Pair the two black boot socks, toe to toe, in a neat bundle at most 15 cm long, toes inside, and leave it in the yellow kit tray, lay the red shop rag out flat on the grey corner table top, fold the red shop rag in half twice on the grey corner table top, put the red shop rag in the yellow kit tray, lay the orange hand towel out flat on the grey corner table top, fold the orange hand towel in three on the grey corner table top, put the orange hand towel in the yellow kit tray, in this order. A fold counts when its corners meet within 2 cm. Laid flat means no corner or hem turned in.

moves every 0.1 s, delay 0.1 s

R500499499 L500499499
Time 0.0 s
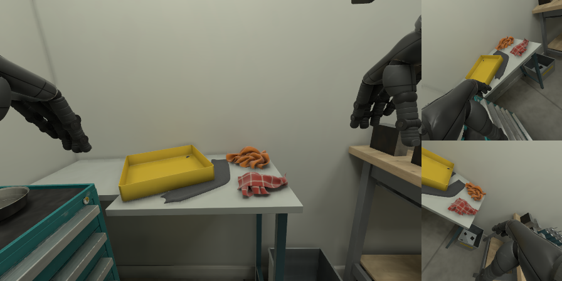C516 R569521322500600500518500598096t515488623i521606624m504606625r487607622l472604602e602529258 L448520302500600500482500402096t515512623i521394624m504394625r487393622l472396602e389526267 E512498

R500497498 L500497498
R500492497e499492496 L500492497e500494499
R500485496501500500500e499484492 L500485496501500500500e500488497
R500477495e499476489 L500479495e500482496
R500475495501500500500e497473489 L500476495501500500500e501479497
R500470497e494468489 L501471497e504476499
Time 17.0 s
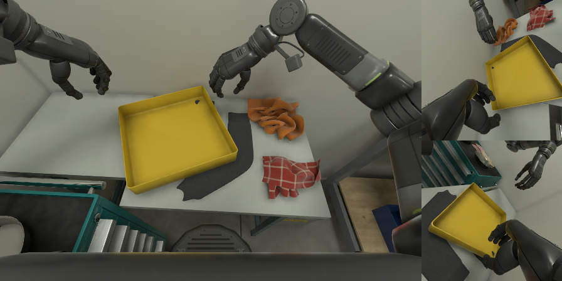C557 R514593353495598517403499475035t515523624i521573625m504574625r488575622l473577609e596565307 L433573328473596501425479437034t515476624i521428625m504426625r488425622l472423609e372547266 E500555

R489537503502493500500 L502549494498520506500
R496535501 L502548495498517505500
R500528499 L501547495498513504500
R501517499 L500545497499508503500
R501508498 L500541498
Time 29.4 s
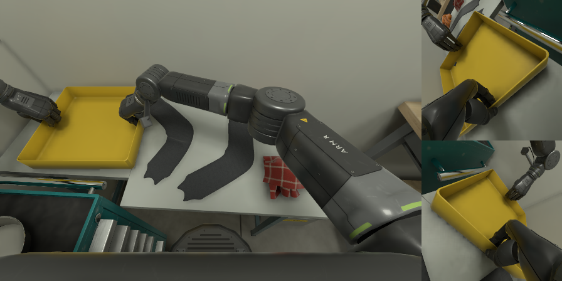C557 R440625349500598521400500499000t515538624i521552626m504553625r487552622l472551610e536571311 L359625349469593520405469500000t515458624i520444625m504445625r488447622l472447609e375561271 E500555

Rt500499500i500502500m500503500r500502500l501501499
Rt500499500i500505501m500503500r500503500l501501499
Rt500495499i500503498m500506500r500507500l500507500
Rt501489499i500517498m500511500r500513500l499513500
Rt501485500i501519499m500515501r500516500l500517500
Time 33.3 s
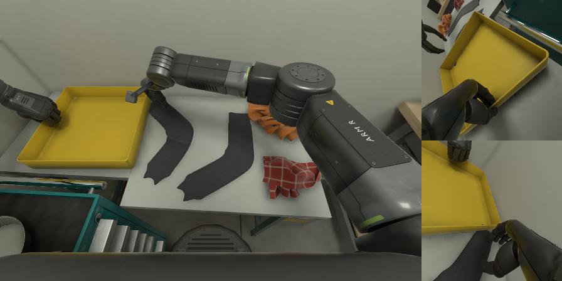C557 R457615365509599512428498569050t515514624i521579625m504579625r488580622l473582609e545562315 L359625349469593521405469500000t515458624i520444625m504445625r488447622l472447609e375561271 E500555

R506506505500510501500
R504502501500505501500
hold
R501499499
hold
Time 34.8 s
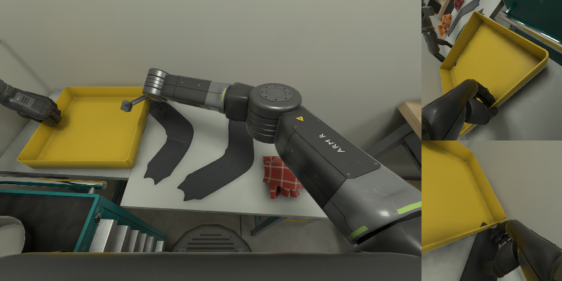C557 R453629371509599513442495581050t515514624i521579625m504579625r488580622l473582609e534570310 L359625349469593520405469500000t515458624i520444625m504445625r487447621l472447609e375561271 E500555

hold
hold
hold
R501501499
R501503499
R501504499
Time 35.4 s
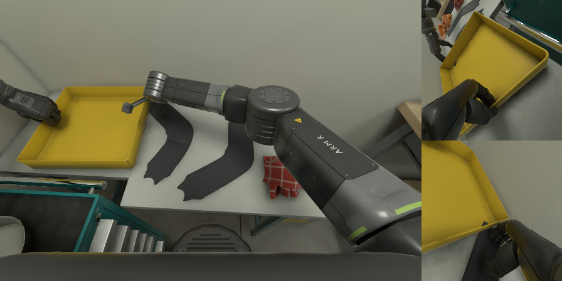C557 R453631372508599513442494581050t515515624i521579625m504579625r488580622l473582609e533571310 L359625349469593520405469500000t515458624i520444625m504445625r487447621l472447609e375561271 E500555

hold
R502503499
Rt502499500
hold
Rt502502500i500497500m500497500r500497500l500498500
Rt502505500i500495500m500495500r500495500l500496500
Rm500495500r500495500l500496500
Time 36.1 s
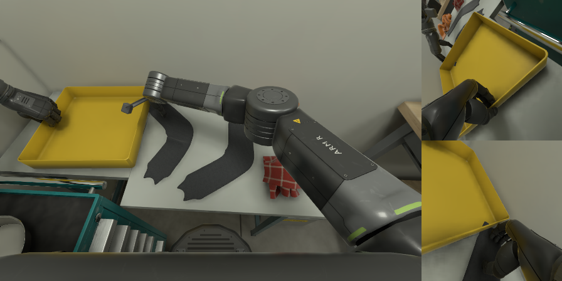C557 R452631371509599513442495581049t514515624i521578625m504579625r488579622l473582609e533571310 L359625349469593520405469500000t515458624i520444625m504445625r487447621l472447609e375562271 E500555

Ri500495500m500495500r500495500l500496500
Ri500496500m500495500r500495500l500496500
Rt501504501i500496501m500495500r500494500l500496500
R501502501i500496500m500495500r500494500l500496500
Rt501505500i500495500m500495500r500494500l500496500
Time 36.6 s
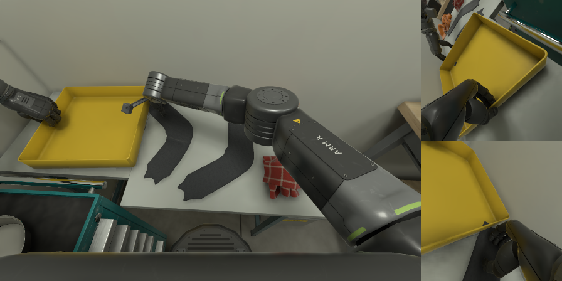C557 R452631371509599513442495581039t514517624i521571625m504570625r488571622l473575609e533571310 L359625349469593520405469500000t515458624i520444625m504445625r487447621l472447609e375562271 E500555

Rt502506500i500493500m500495500r500494500l500495500
R502503500t502506500m500495500r500494500l500496500
Rt502506500i500494500m500495500r500494500l500495500
Rt502506500i500492499m500495500r500494500l500495500
R502503500t502506500i500492499m500495500r500494500l500495500
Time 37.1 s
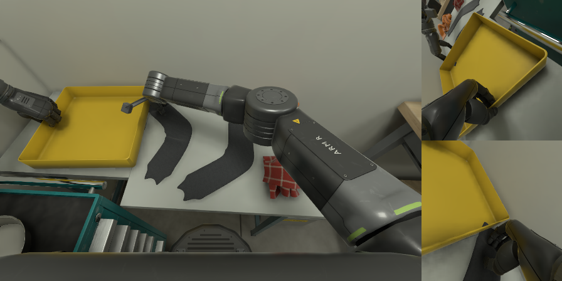C557 R452631372508599513442495581026t513522624i521565626m504563626r488562622l473568609e532571310 L359625349469593520405469500000t515458624i520444625m504445625r487447621l472447609e375562271 E500555

Rt502506500i500492499m500495500r500494500l500495500
Rt501506500i500493500m500495500r500494500l499495500
R502503500t501506500i499493500m500494500r500494500l499495500
Rt501506500i499492499m500494500r500494499l500495500
Rt501506500i500490498m500494500r500495499l500494500
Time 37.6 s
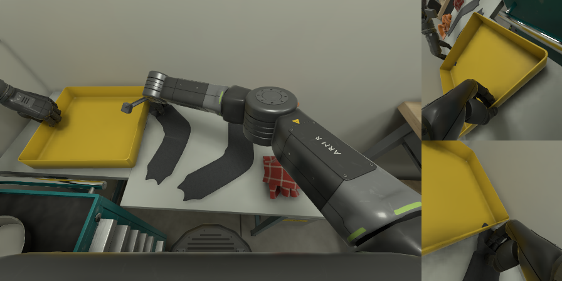C557 R452631372508599513442494581011t514530624i522557627m504555626r488552622l472560609e532571310 L359625349469593520405469500000t515458624i520444625m504445625r487447621l472447609e375562271 E500555

Rt501506500m500494500l500494500 Lm501507496r500503499
Rt501506500i500493498l500494500
Rt501507500l500494500
R502503500t502507498i499495498m500497498
Rt502513496i499492497m500495497
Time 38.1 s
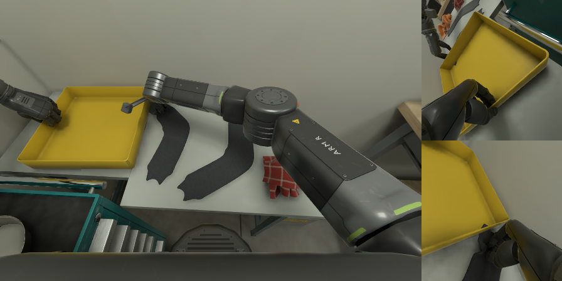C557 R452631372508599513442494581000t513535625i522550626m504549627r488547621l472551610e532571310 L359625349469593521405469500000t515458624i520444625m505445625r487447621l472447609e375562271 E500555

Rt503518494i498489496m501493497
Rt503518494m501493497
Rt503518494
hold
R503501499
R502497499
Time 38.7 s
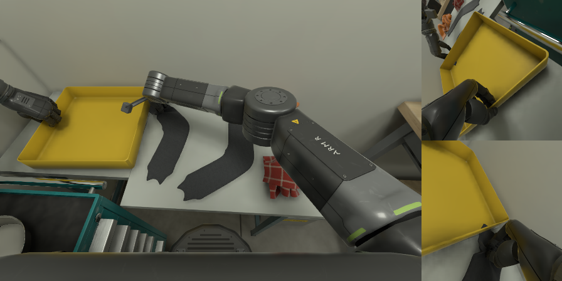C557 R452631372508599513442494581000t513535625i521548625m504549627r488547621l472549609e532571310 L359625349469593521405469500000t515458624i520444625m505445625r487447621l472447609e375562271 E500555

R501492500
R500485501
R499479500e497486502 L501498499
R499476500
R499475501
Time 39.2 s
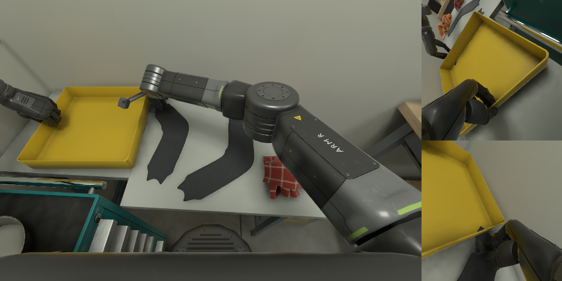C557 R451624372508599513442494581000t513536625i521548625m504548626r488547621l472549609e532567311 L359625349469593520405469500000t515458624i520444625m505445625r487447621l472447609e375561271 E500555

R499476502 Lt500479491m500507497
R497475502
R496475502
R495474502
R495474503
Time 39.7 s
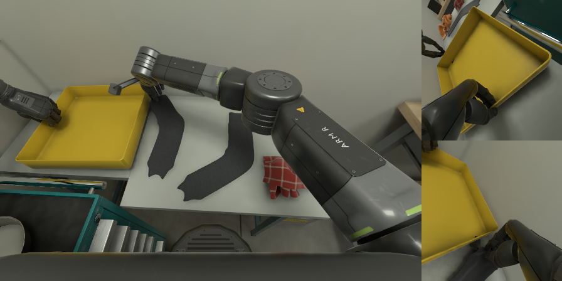C557 R449614374508599513442494581000t513536625i521548625m504548626r488547621l472549609e530561310 L359625349470593521405469500000t515459624i520444625m504444625r486447621l472447609e375561271 E500555

R496476503
R497479502
R499485500
R500491500
hold
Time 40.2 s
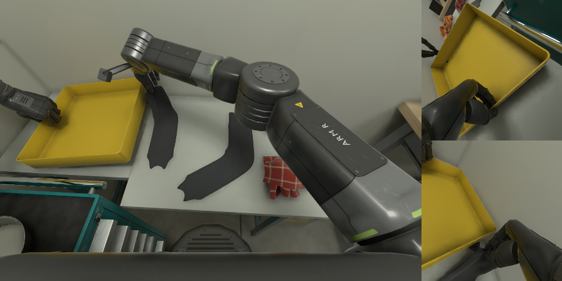C557 R447607375508599513442494581000t513536625i521548625m504548626r488547621l472549609e527558310 L359625349471593521405470500001t515459624i520444625m504444625r487448621l472447609e375561271 E500555

hold
hold
hold
hold
hold
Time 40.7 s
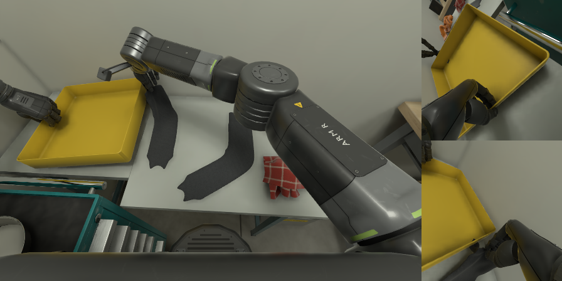C557 R447606375508599513442494581000t513536625i521548625m504548626r488547621l472549609e527558309 L359625349471593521405470500000t515459624i520444625m504444625r487448621l472447609e375562271 E500555

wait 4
R504501498499499500500t503520493i499489496
R506505499499496500500t504527489i498486494m501492496
R509511500499493500500t504528488i498485493m501492495
R511514500500491499500 Lt500477490
R512517500499490499500i495487494
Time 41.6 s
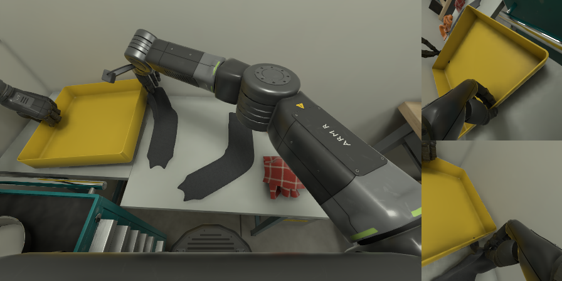C557 R448609376508599512438495579000t515538625i524547625m505548626r488547621l472549609e529559310 L359625349470593521405470500000t515459624i520444625m504444625r487448621l472447609e376562271 E500555

R512517499499490499500i496486493m500491495
R512516500499490500500
R513516500500490500500
R513515501500491500500e511508501
R513515500500491500500
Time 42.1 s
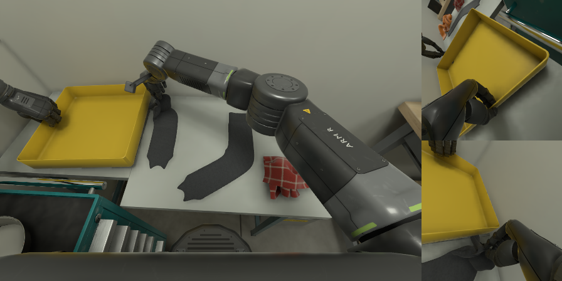C557 R453618376507599513426496568000t515539624i524548625m503547626r488547621l472549609e535565312 L359625349470593520405469500000t515458624i520444625m504444625r487447621l472447609e375562271 E500555

R513513500500491500500
R514512500500492500500
R514508500
R514505500500498500500t503525489
R514502500
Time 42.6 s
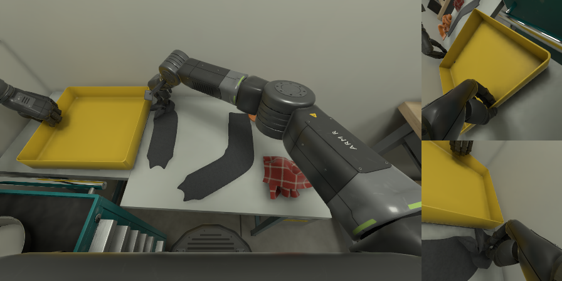C557 R458624376505599513418496557000t515540624i524550625m503547626r488547621l472549609e541570312 L360625349470593521405469500000t514458624i520444625m504444625r486446622l472447609e375561271 E500555

R515501501
R516501501
R517501502
R515501502 Lt502480491i500515494r501505498
R514501502
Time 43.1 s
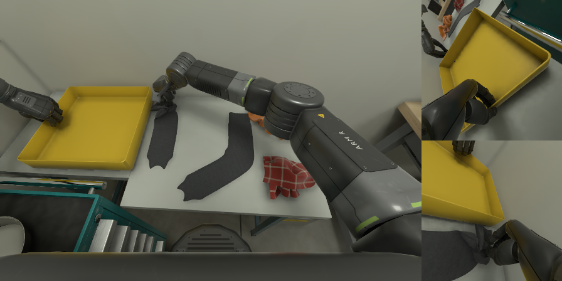C557 R461625376504599513418495556000t516544623i526553627m503547626r488547621l472549609e545570313 L360625349470593521405469501000t514457624i520443625m504443625r486445622l472447609e375562271 E500555

Rt501519490i493479491
hold
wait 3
Rt501517492
hold
hold
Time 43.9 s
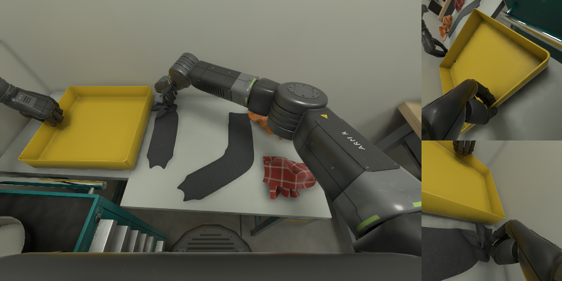C557 R463626376503599513417495556000t517547622i525557628m503547625r488547621l472549609e547571313 L361625349470593521405470501000t515457623i521443625m504443625r486445622l472447609e375562271 E500555

hold
R507497503501500499500 Li499515494m500509496r502506497
R504493503502500500500
R501488502503499502500
R498485501504498503500
R495483500504498504500
R493483500504498505500
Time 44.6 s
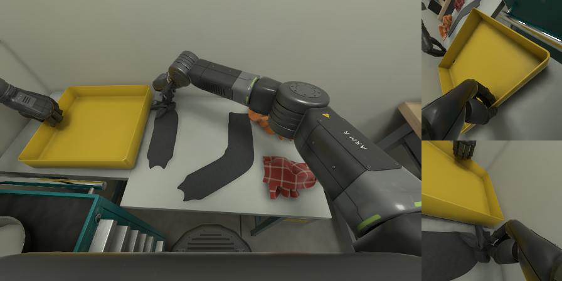C557 R461622376500599516416491554000t517547622i525557628m503547625r488547621l472549609e548570313 L360625349470593521405469500000t515457624i522443625m504443625r487446621l472447609e375562271 E500555

R492483499504498505500
R491483499504497505500e498495501
R488484499504497506500e497496500
R487485499504498507500
R485487499504499508500
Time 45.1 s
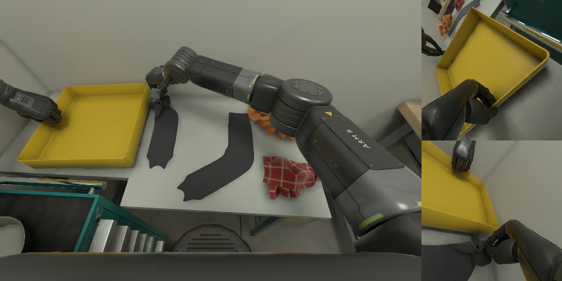C557 R455616376491597522415481549000t517547622i524557627m503546625r488547621l472549609e548569314 L359625349470593521405469500000t515458624i522444625m504444625r487447621l472447609e375562271 E500555

R485486499504499508500
R485487498505499508500e493497501 Lt502479491m500507497r500503499
R485488498505498507500t501517491e493492501
R485489498504499506500
R486489498503499506500
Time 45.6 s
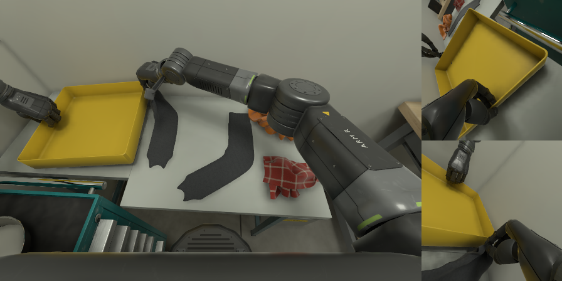C557 R446610376478593529417467545000t517547622i524556627m503546625r488547621l472549609e546568314 L359625348470593520405469500000t516459624i522444625m503445625r487448621l472447609e375561271 E500555

R488491498502500505500
R489491498502500504500
R492488498502500503500
R494485498
R497483499 Lt500478490m501505497
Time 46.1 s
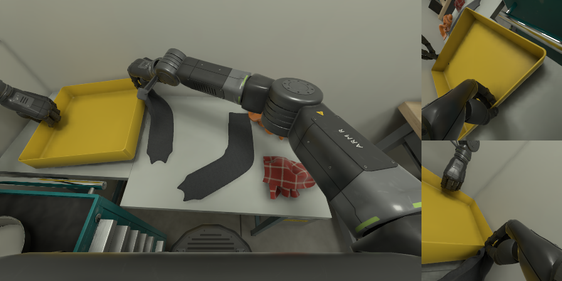C557 R441607376472591531419460544000t517546622i524556627m503546625r488547621l472549609e543568313 L359625348470593520405470500000t517459624i522444625m503445625r487449620l472447609e375561271 E500555

R498482498
R498482498
R498482498
R499484499
R500488498 Lt498476490m501506498r500500501
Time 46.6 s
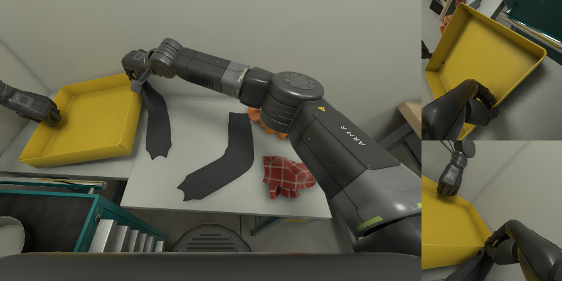C557 R439600376472591532420460544000t517546622i524556627m503546625r488547621l472549609e542565314 L359625348471593521404470499001t517460624i522444625m503445624r487450620l472447609e375562271 E500555

R500492498 Lt497476490m501505498r501501500
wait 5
Lt496476490
hold
hold
hold
R504501499t501521490i495476490m502493496 Lt496474489i498516494m500506498
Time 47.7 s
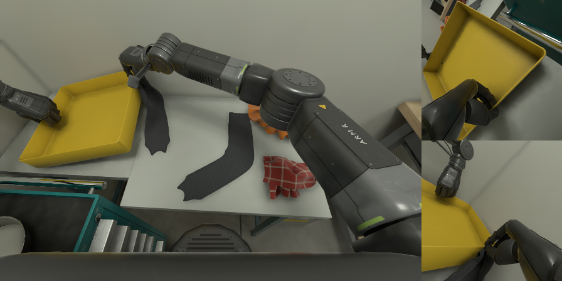C557 R439598376472591532420460544000t517546622i524556627m503546625r488547621l472549609e542564314 L359625348471594521404471499002t517461624i522443625m504445624r488450620l472447609e375562271 E500555

R506505499500500501500t502523488i494474489 Lt496473488i498517493
R510512499501499501500t502523487m502492495 Lt497472488
R513516498501499502500e511509501 Li499518492
R515519499501498502500t502524487
R514519498
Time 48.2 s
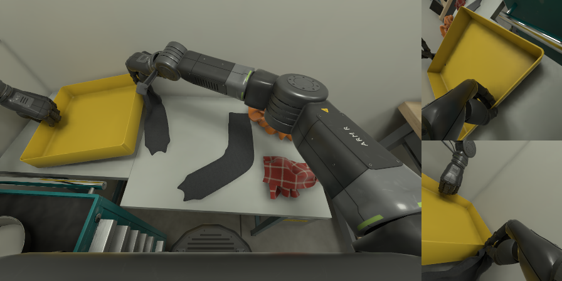C557 R442603377470590532420458543000t517546622i524555627m503545625r488547621l472549609e545567314 L359625348471593521404470500000t515459624i519444625m503444625r488449621l472447609e375562271 E500555

R514520499500498501500 Lt499475488i501520491m501507497r500502499
R514520499501498501500
R516518499501498503500 Lt500475488i499518492r500503499
R517518499501497503500 Li494511495m501504498
R519517499501497504500 Lt499473488i495512495
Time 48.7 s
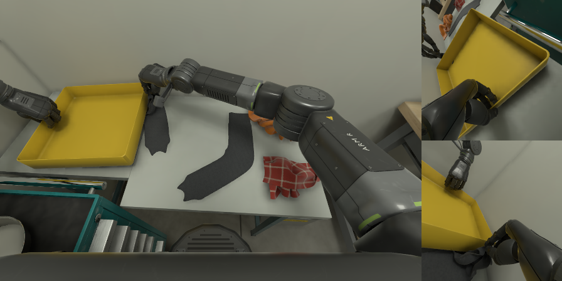C557 R448613377466589532420455539000t517546622i524555627m503545625r488547621l472549609e551573313 L359625349470593521405470499000t514459624i522445625m503446625r488449621l472447609e375562271 E500555

R519518499502496504500 Lt502474488i500517492r501504498
R519517499502495504500
R518517499502495504500 Lt502475488i498516493m500506497
R518515499502496504500
R518513499501497503500
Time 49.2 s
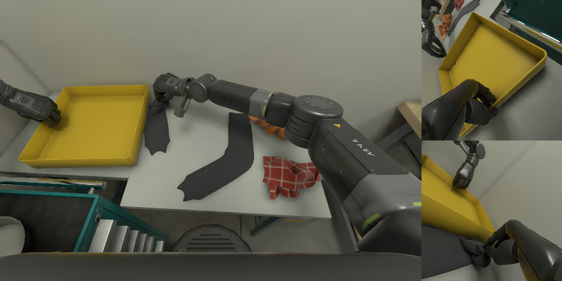C557 R455622377459585532420449532000t517546622i524555627m503544625r488547621l472549609e558578312 L359625349470593520405469500000t514458624i523445625m504445624r488448621l472447609e375562271 E500555

R517509500501498502500
R515505500
R515503500
R515502500
R516502500 Lt503476489
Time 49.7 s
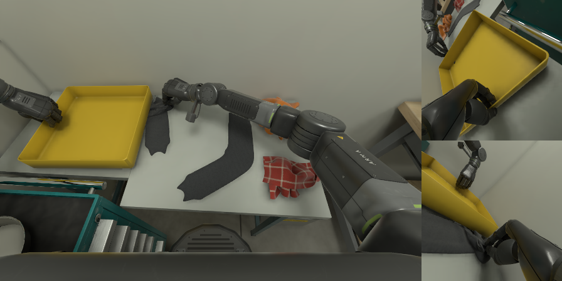C557 R461626377455584532421447529000t517546622i524555627m503545625r488547621l472549609e563586309 L360625349470593521405469500000t514458624i522444625m503445625r488447621l472447609e375562271 E500555

R516501501
R516500502
R516500502
R516500503
R517499503e509497501
